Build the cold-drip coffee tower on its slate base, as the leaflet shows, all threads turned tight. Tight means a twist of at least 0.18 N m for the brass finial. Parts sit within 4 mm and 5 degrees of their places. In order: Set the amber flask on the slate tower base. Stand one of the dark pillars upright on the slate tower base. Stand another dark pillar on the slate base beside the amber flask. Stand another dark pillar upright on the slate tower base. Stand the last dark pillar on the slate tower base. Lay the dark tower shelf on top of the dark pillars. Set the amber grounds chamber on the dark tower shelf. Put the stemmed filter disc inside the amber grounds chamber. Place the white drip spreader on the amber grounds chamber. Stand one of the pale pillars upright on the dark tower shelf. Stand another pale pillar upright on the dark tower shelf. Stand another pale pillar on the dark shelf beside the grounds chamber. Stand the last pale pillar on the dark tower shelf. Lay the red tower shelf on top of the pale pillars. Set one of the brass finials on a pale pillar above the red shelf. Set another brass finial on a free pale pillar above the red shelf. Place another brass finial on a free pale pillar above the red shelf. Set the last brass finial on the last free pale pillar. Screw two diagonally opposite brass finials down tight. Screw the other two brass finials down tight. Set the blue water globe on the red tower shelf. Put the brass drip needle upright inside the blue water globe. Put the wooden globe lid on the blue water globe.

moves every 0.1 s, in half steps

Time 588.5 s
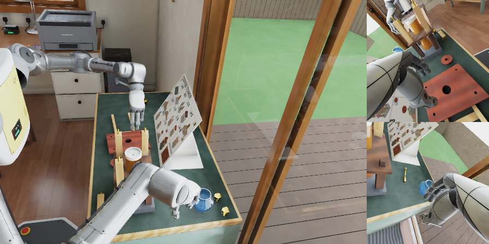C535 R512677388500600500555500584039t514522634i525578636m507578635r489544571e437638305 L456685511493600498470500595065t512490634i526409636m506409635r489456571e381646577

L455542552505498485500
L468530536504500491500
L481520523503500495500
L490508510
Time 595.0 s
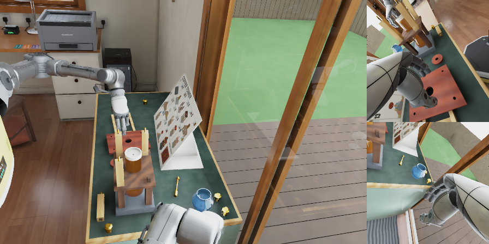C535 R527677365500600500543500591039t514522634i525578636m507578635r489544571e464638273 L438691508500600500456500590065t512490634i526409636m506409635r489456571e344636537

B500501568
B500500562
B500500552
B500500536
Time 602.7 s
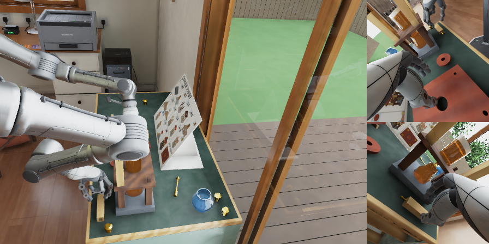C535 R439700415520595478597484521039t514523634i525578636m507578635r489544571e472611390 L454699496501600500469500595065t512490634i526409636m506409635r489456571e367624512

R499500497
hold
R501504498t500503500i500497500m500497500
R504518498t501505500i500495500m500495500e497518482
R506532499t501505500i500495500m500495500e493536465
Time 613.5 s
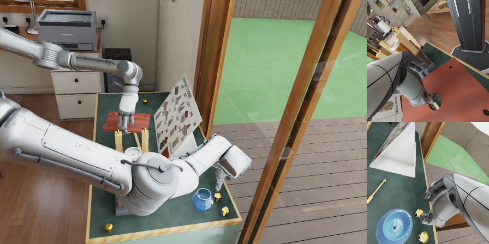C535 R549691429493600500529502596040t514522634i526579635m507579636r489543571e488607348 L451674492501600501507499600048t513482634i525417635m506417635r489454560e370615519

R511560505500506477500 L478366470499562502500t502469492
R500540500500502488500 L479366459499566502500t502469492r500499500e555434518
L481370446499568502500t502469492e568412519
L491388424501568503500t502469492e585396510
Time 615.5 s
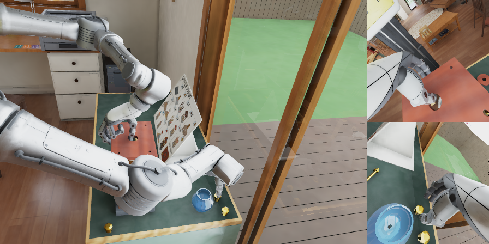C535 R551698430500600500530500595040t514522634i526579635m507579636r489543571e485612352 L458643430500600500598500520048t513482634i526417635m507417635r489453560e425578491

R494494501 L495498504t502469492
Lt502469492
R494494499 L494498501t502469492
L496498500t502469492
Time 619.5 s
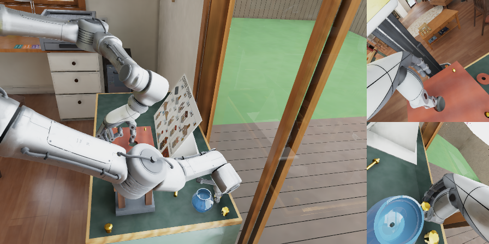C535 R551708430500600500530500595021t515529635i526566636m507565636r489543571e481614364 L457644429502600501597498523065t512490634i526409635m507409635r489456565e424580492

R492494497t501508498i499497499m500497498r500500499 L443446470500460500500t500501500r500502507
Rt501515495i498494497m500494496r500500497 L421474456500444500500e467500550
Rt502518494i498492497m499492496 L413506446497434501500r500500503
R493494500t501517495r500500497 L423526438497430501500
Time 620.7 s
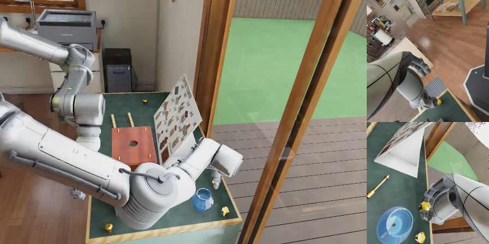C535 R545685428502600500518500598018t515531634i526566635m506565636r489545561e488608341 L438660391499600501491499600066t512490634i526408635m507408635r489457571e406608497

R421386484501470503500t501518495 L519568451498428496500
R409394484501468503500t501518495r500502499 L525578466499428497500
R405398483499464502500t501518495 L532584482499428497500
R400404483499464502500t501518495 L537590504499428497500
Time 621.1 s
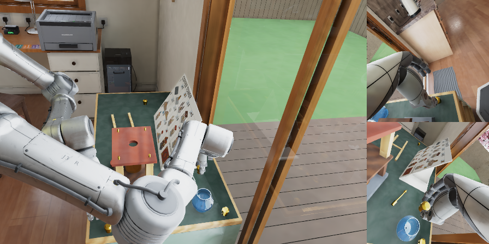C535 R526664424502600500495500600018t515531634i526566635m506565636r489547560e490599324 L444676385498600500444499583066t512490634i526408635m507408635r489457571e392632484

R396408483501464503500t501518495 L540594522500432496500
R392412480500464504500t501518495e508450460 L537590532502442497500
R392414480498464503500t501518495 L530580531502454497500
R392416480498468503500t501518495 L521562520499470497500
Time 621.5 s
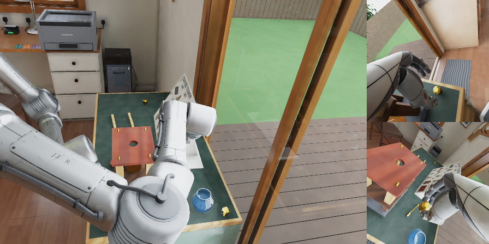C535 R505646420502600500471501596018t515531634i526566635m506565636r489547560e491589314 L452694390499600500417499555066t512490634i526408635m507408635r489457571e376646473

R392422480501470503500t501518495 L508546510499484497500
R401440481501476503500t501518495 L500526504
R415464485499482502500t501518495
R444494491499490502500t501518495
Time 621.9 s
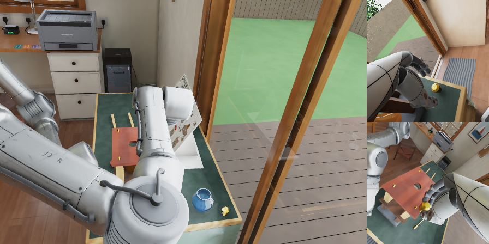C535 R486636416502600500457500590018t515531634i526566635m506565636r489547560e491583308 L453698391500600499414500552066t512490634i526408635m507408635r489457571e373648470

R472516497499494502500t500518495
R488518500t500518495
Rt500518495
Rt500518495
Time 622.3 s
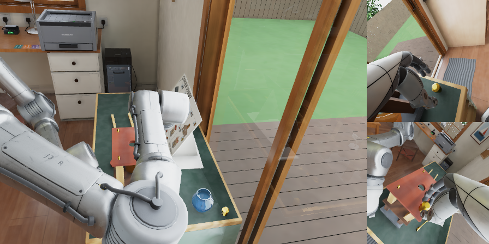C535 R484639416501600500455500589018t515531634i526566635m506565636r489547560e490585308 L453698391500600499414500552066t512490634i526408635m507408635r489457571e373648470

Rt500518495
Rt500518495
Rt500518495
Rt500518495
R498500503t500518495 L499498502
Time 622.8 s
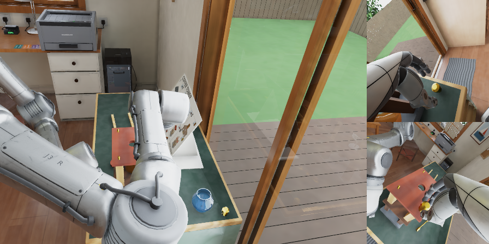C535 R484639416501600500455500589018t515531634i526566635m506565636r489547560e490585308 L453698391500600500414500552066t512490634i526408635m507408635r489457571e373648470

Rt500518495
Rt500518495
Rt500518495
Rt500518495
R497500501502500501500t500518495 Lt501496500i500504500m500503500
R499504502504500500500t500518495 Lt501492500i500507500m500507500
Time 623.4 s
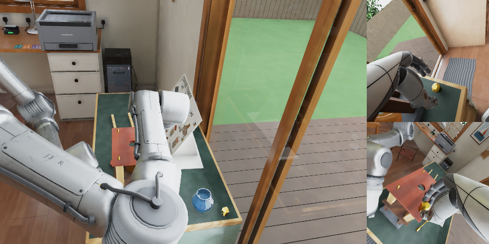C535 R484639416500600500455500589018t515531634i526566635m506565636r489547560e490585308 L453698391500600500414500552064t512490634i526409635m507409635r489457571e373648470

R500508504506500501500t500518495 Lt502490500i500510500m500510500
R498508503t500518495 Lt500498500i499501500m500501500
R496508502t500518495 Lt500494500i499503500m500502500r500500499
R497510501t500518495 Lt500500501i500503500m500502500r500500501
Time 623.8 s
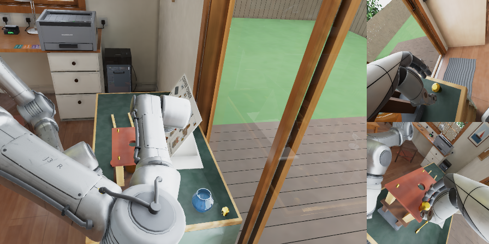C535 R484642417500600503455497589018t515531634i526566635m506565636r489547560e490587308 L453698391500600500414500552051t513482634i525416635m507415635r489457571e373648470

R497510501t500518495 Lt501497500i500505500m500505500r500500501
R496508500t500518495 L499500502i500501500m500501500
Rt500518495 Lt501491498i500504499m500503499r500500498
Rt500518495 Lt500499500i500501500m500502500r500500499
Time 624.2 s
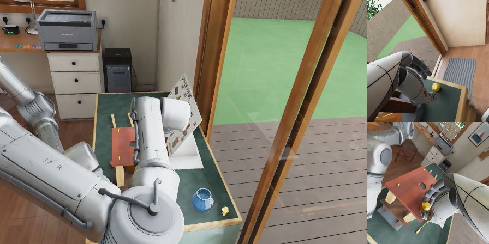C535 R484643417500600503455497589018t515531634i526566635m506565636r489547560e489588308 L453699391500600500414500552042t514478634i525420635m507419635r489457571e373648470

R497498501t500518495 Lt500498500i500502500m500502500
Rt499518495 L497498501t500493499i500505499m500505499r500500498
Rt499518495 Lt501484497i499508499m500508498r500500497
Rt499518495 Lt501485497i499507499r500500497
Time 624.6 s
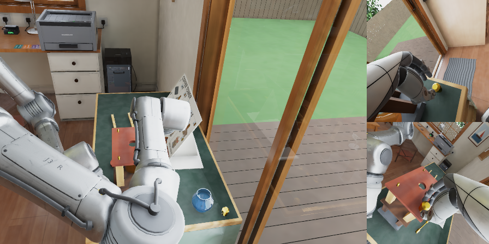C535 R484643417500600503455497589018t515531634i526566635m506565636r489547560e489587308 L453698391500600499414500552027t515469633i525426634m507425634r489457569e373648470

Rt499518495 Lt500491498m500504499r500500497
Rt499518495 Lt499497499r500500497
Rt499518495 Lt497515503i501493501m500494502r500500504
Rt499518495 Lt497517503i501491501m500492502
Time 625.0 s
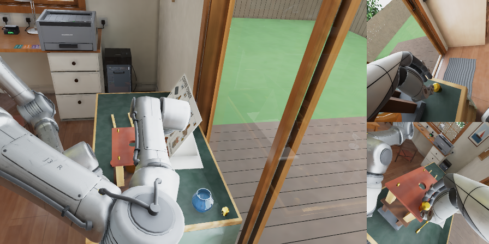C535 R484643417500600503455497589018t515531634i526566635m506565636r489547560e489587308 L453698391500600500414500552020t516464632i525428634m507427633r489457566e373648470

Rt499518495 Lr500500505
Rt499518495
Rt499518495
Rt499518495
Rt499518495
Rt499518495
Rt499518495
Rt499518495
Rt499518495
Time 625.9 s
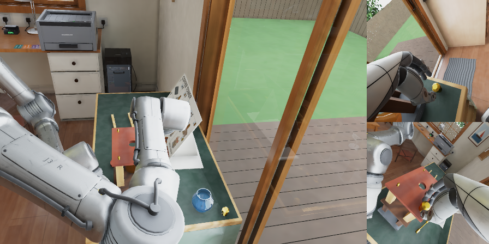C535 R484643417500600503455497589018t515531634i526566635m506565636r489547560e489587308 L453698391500600500414500552041t514478634i526421635m507421635r489457571e373648470

Rt499512497i499494498m500495498 L497504501t500498500i500501500m500502500
Rt500503500i500499500m500499500 L497518498t501496500i500504500m500504500
Rt500499500i500501500m500501500 L497532498m500504500
L497538498t501496500i500504500m500504500
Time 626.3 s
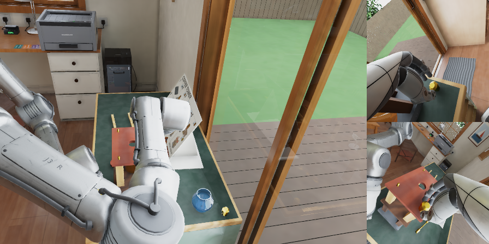C535 R484643417500600503455497589021t515529634i526567636m506566636r489547560e489587308 L453703391500600500414500552033t515474634i526424635m507425635r489457571e372649469

Ri500501500m500501500 L497534501i500504500m500504500
Rt500499500i500501500m500501500 L497522501t500497500m500504500
R497492501t499497500i500504500m500504500 L497514501i500504500m500504500
R497468501t499492500i500509500m500511500r500498504 Lt500497500i500504500m500504500
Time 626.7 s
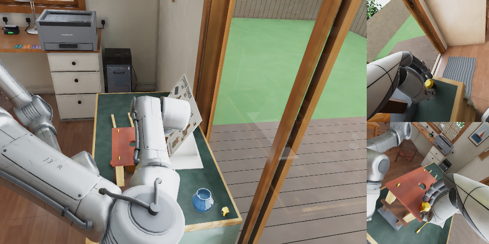C535 R485642417500600503455497589026t515527634i526570636m506569636r489547560e489587308 L453708391500600500415500552026t515471634i526429635m507430635r489457571e371650467

R509456501501504498500t499492500i499510500m500512499r500497507 Li500504500m500504500
R543472498500514500500t499495500r500497507 Lt500497500i500504500m500499500
R578506496500524500500t500499500m500503500r500499506 Lt500502500i500504500
R601546496500532500500t500502500r500500504 Li500502500
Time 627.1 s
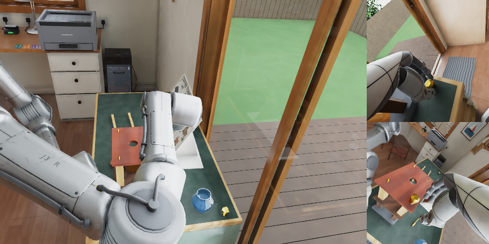C535 R496639416500600503466497594042t514521634i525579636m506580635r489543569e490584307 L453708391500600499414500552024t515471634i526433635m507429635r489457571e371650467

R608574496498540499500r500500503 Lt500495499m500503499r500500499
R609588495497546501500t500501500 Lt501491498i499502499m500505499r500500497
R606588495498550499500 L497496501t501491498
R604588496499552497500 L497486501t500492498i499504498m500504499r500500497
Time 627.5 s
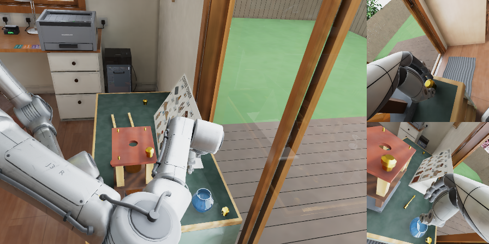C535 R519657415499600502499498600040t514522634i525579636m506579636r489543571e488593309 L453708391500600500414500552021t515469633i525432635m507431635r489457569e371650467

R605588497499552497500 L496472500t500491498i499505498m500505498r500500497
R606590495499552497500 L496454495t500490498i499506498r500500497
R606592495498550496500 L495436490t500489498m500505498r500500497
R602594495498546496500 L491408480t500487497m500506498r500499497
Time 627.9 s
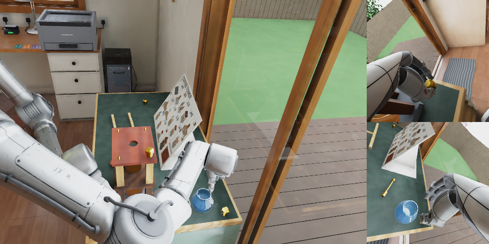C535 R542676414499600501534500594040t514522634i525579636m506579636r489543571e486604318 L452697389500600499414500552020t515469634i525433635m507432635r489457565e372649468

R592594496499542497500 L488388478502504501500t501486496i499507498r500499497e538482507
R572588497499534497500 L488374481502514501500t501485495m499507497r500499497e558470520
R549578500498524496500 L489370491500528500500t500485496r500499498e572456535
R525562501499514494500 L490370508500542500500t500485496i499508498m500509497r500499498e580438557
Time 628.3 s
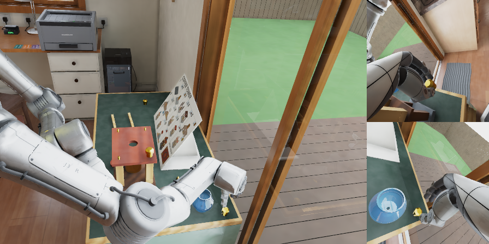C535 R556694414499600500553501585040t514522634i525579636m506579636r489543571e484613333 L450672386500600500422501563020t516468634i525433635m506432635r489455561e381644472

R509542501 L491370525500552500500t500485496m500508497r500498499
R498522499 L496374545502560501500t500485496
L503384560501562503500t500485496
L516396573499560502500t500485496
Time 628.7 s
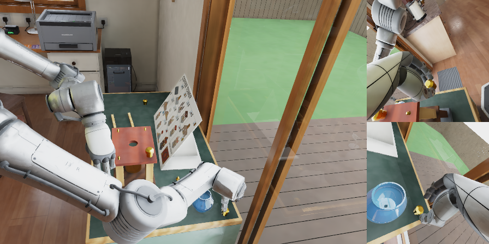C535 R557698414500600500554500584040t514522634i525579636m506579636r489543571e483615337 L451648396500600501454500589019t515468634i526433635m507432635r489453560e397625489

L529412579499552502500t500484496
L541440575499540502500t500484496
L542470561499526502500t500485496
L531494541499514502500t500485496
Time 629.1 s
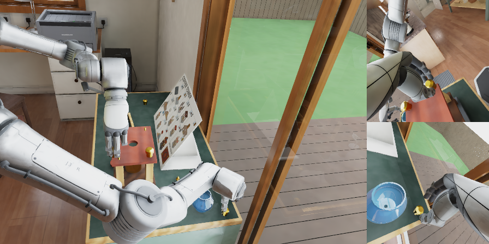C535 R557698414500600500554500584040t514522634i525579636m506579636r489543571e483615337 L459638410500600500478500598019t515468634i526433635m506432635r489453560e404605503

L516506524t500485496
L505506510t500485496
Lt500485495
Lt500485495
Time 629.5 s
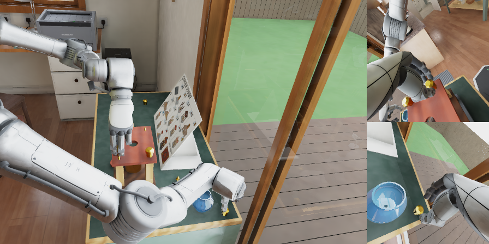C535 R557698413501600500554500584040t514522634i525579636m506579636r489543571e483615337 L461639412499600500479500598019t515468634i526433635m506432635r489453560e404604504

Lt500485496
L496500500501500498500t499485496m500508497
L496504500500500496500t499485496
L495508497t499484496
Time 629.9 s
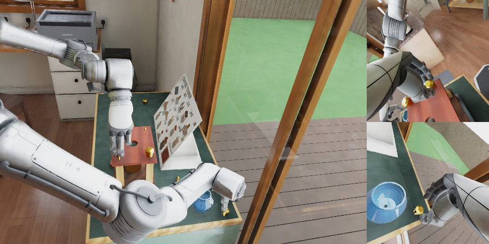C535 R557698414500600500554500584040t514522634i525579636m506579636r489543571e483615337 L460640412501600500479500598020t515469634i526433635m507432635r489453560e403605504

L496510500499500497500t499484496
L497510501t499484496
L497510501t499484495
L497510501t499484495
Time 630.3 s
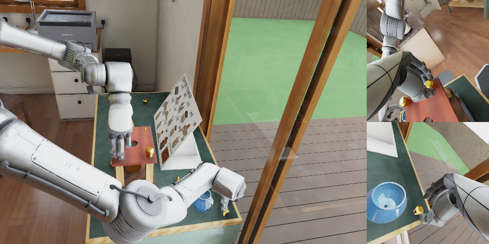C535 R557698414500600500554500584040t514522634i525579636m506579636r489543571e483615337 L461643412502600500480500598019t515468634i526433635m507432635r489453560e402606503

L496508500t499484495
Lt499485496
L497498501t499485496
Lt499485495
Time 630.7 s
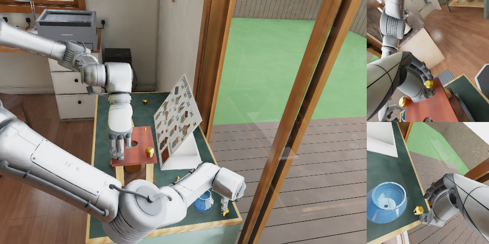C535 R557698414501600500554499584040t514522634i525579636m506579636r489543571e483615337 L461643412502600500480500598019t515469634i526434635m507432635r489453560e402606503

L497498501t499484495i499507498
Lt499484495
Lt499484496
Lt499485496
R496504500t501503500i500496500m500496500 Lt499491498i499504499m500505498
R497522501t501505500i500495500m500494500 Lt500499500i500501500m500501500
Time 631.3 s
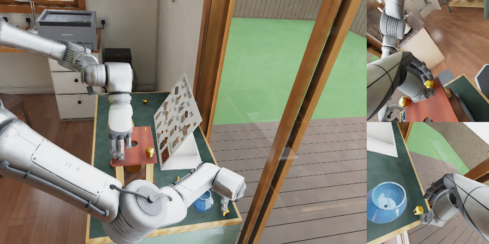C535 R557699413501600500554500584039t514523634i525578636m506578636r489543571e483616337 L460643412502600500480500598020t515469634i526433635m507432635r489453560e402606503

R497534501i500495500 Lt500501500i500499500m500499500
R494536501t501504500i500494500m500494500
R496530500t501504500i500494500m500494500 Li500499500m500499500
R496520500t501504500i500494500m500494500 Lt500501500i500499500m500499500
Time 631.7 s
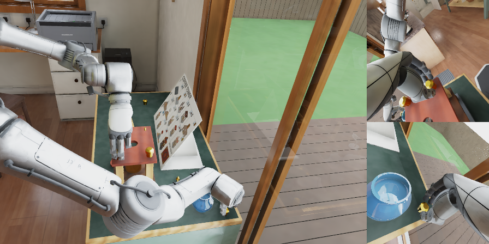C535 R557706414500600500554499584026t515528634i525571636m506570636r489543571e481618343 L461643412502600500480500598023t515471634i526432635m507431635r489453560e402606503

R496510500t501504500i500494500m500494500 L496488500t499504500i500495500m500495500
Rt500501500i500499500m500494500 L496466500t499507500i500492500m500492500r500502505
Rt500503499i500498499m500498499 L498450518500496500500t499504500m500494500r500501506
Rt501511497i499496498m500497497r500500498 L501446555500488500500t500501500r500501506
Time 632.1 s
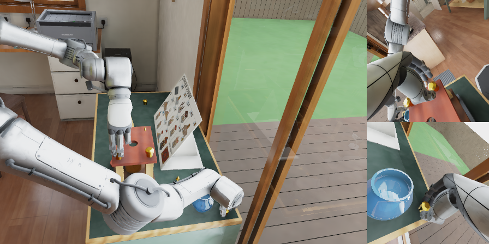C535 R557708414500600500554499584021t515529634i526568636m506566636r489543571e481618344 L460637413502600500479500598036t514476634i526425635m507424635r489455565e403603505

R496498500t502516496i499493498m500495497r500500497 L504454592500478500500r500501505
Rt501512497i499494498m500495498r500500497 L505464618500470500500r500502504
Rt501511497r500500497 L499480631500464500500r500501503
Rt501512497i499493498m500494498r500500497 L494498635500458500500
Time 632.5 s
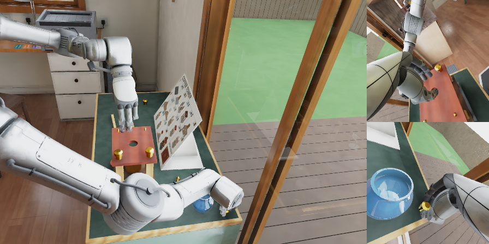C535 R557708414500600500554500584019t515531634i526567635m506566635r489543568e481618344 L462630435502600500459501591036t514475634i526424635m507423635r489456570e391598518

R496492500t501513497r500500497 L489518632499454502500r500500501
R496480500t501513497r500501497 L482534628499452502500
R496462500500498500500t501513496r500501497 L478550620502452501500
R494440499500494500500t501514496i499492498r500501497 L471564611502452501500
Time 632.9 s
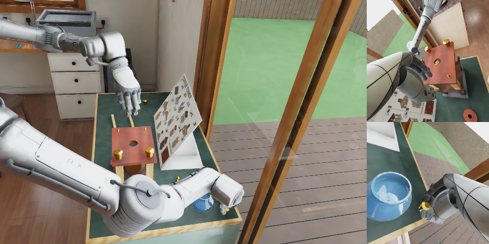C535 R557705414500600500554500584019t515531634i526567635m507566635r489544564e482617341 L459636462501600500431501573036t514475634i526424635m507423635r489456571e369600527

R488416500500488500500t501515496m500493497 L465578603502452501500
R482392503500480500500t501516495i498491497m500492496r500501498 L462588592501454498500
R470374507500474500500t501516495 L458598582501456498500
R457370513502468501500t501516495m499492497r500502499e530434451 L457604574502458501500
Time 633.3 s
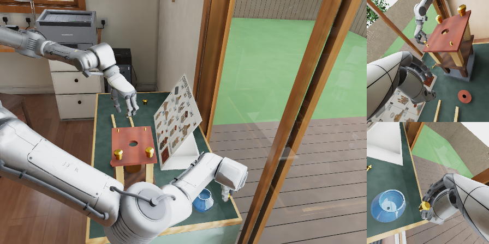C535 R553684414501600500543499591019t515531634i526567635m507566635r489545561e486609329 L452654482501600500411501546036t514475634i526424635m507423635r489456571e348609527

R440376517501466503500t501516495m499493497e528434459 L458602561502464501500
R428384521499462502500t501516495e522440469 L463590548501472498500
R413394526499460502500t501516495e516450477 L472572534501480498500
R401406531501460503500t501516495e516456486 L478552524503488499500
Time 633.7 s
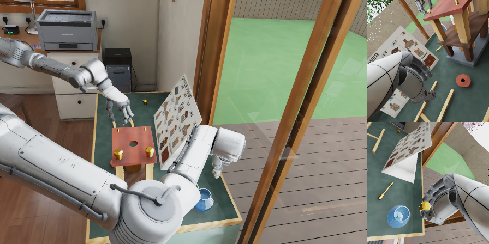C535 R539661419502600500518500598019t515531634i526567635m506566635r489547560e490597320 L444672494500600500403501526036t514475634i526424635m507423635r489456571e334617522

R392418534501458503500t501516495 L487534513502494501500
R384432536501458503500t501516495 L492514505
R380442539499456502500t501516495 L498502499500498500500
R374452540499456502500t501516495 L498498499
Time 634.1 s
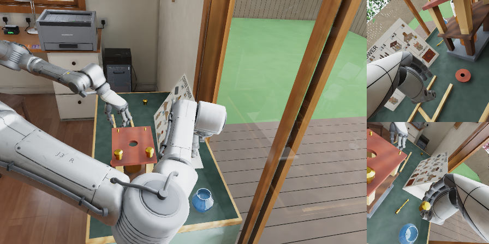C535 R516647426502600500488500599019t515531634i526567635m506566635r489547560e492591319 L443677496500600500403500523036t514475634i526424635m507423635r489456571e332619520

R372458541500458504500t501516495
R369464541500458504500t501516495
R369466541499460502500t501516495
R369466541500462500500t501516495
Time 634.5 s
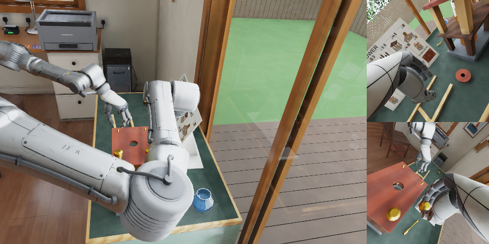C535 R490639434501600500460501592019t515531634i526567635m506566635r489547560e494590325 L443677496500600500403500523036t514475634i526424635m507423635r489456571e332619520

R369470541501464503500t501516496
R369472541501466503500t501516496
R377482539499472502500t501516495
R396498532499478502500t501516495
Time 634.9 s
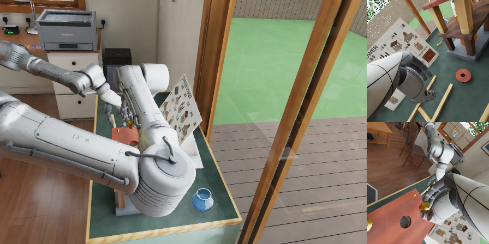C535 R464634443501600500440501580019t515531634i526567635m506566635r489547560e495592339 L443677496500600500403500523036t514475634i526424635m507423635r489456571e332619520

R423514523501484503500t501516495
R456526510502490501500t501516495
R482528503t501516495
Rt501516495
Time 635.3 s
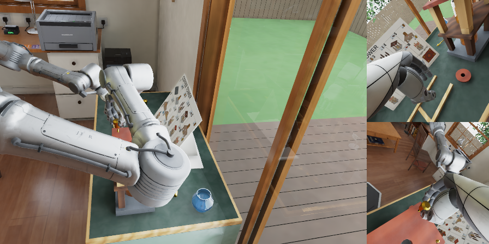C535 R453639447501600500434501575019t515531634i526567635m506566635r489547560e493597345 L442677496500600500403500523036t514475634i526424635m507423635r489456571e332619520

R498502496t501516495
Rt500516496
Rt500516496
Rt500516495
